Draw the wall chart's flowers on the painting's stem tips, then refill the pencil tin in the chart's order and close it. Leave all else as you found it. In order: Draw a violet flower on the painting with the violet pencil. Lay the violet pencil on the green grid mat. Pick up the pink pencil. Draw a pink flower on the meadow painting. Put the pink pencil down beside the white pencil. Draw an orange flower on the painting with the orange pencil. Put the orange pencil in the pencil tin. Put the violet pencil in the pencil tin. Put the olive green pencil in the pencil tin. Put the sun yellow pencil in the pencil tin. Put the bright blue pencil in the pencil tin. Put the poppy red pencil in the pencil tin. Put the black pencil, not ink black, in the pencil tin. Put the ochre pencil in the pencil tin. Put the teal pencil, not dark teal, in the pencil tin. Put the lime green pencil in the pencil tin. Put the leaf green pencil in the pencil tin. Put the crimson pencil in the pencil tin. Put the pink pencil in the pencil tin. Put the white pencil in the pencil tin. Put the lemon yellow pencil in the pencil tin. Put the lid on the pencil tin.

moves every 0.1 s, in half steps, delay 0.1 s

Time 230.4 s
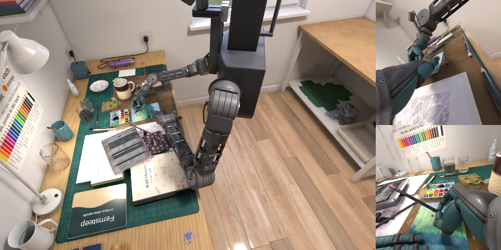C548 R413722481508570430401500488000t518537605i519553608m507545563r490543556e520686545 L446733465484596522555527421021t555396575i524365607m505353608r485364606e505697353

R505500495
R508502499
R506502501 L507526493
R503502504
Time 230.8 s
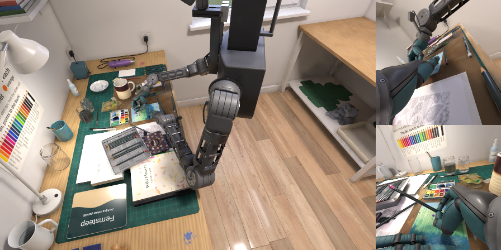C548 R413722481508570430401500488000t518537605i519553608m507545563r490543556e520687545 L446733465484596522555527421022t555396575i524365607m505353609r485364606e505697353

R499502504 L507524493
R498500500
R499500494
R503502493
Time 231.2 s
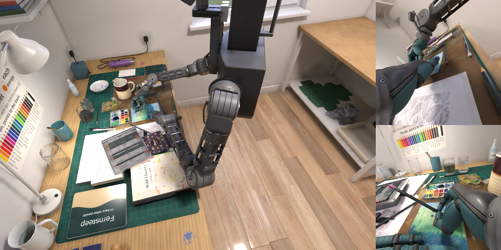C548 R413722481508570430401500488000t518537605i519553608m507545563r490543556e520686545 L446733465484596522555527421022t555396575i524365607m505353608r485364606e505697353

R505502495
R508502499
R509502503
R503502506
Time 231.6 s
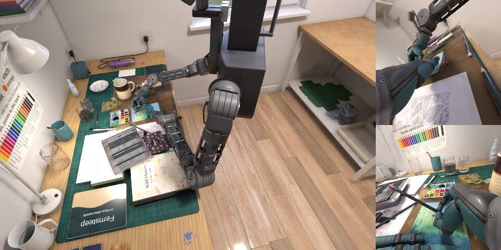C548 R413722481508570430401500488000t518537605i519553608m507545563r490543556e521687545 L446733465484596522555527421022t555396575i524365607m505353608r485364606e505697353

R499502504
R496500499
R497502494
R503502491
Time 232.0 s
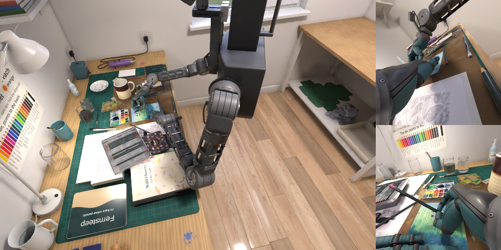C548 R412722481508570429401500488000t518537605i519553608m507545563r490543556e520686545 L446733465484596522555527421022t555396575i524365607m505353608r485364606e505697353

R507502493
R510502498
R509502505
R503502508
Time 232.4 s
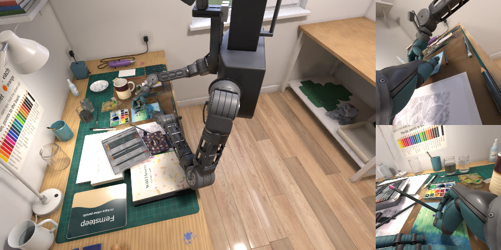C548 R413722481508570430401500488000t518537605i519553608m507545563r490543556e521687545 L446733465484596522555527421022t555396575i524365607m505353608r485364606e505697353

R497502507
R496500499
R497500492
R503502491
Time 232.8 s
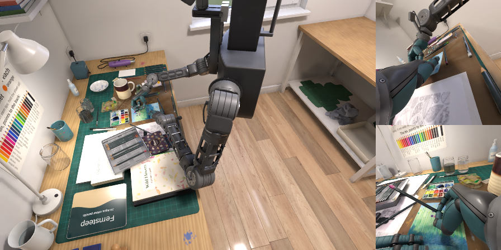C548 R412722481508570430401500488000t518537605i519553608m507545563r490543556e520686545 L446733465484596522555527421022t555396575i524365607m505353608r485364606e505697353

R507502495
R508502499
R507502503
R503502504
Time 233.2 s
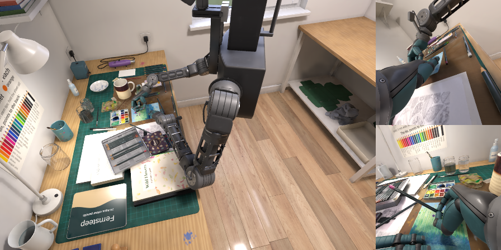C548 R413722481508570430401500488000t518537605i519553608m507545563r490543556e520687545 L446733465484596523555528421021t555396575i524366607m505353609r485364606e505697353

R500502502
L507524493
R502502498
R504502497
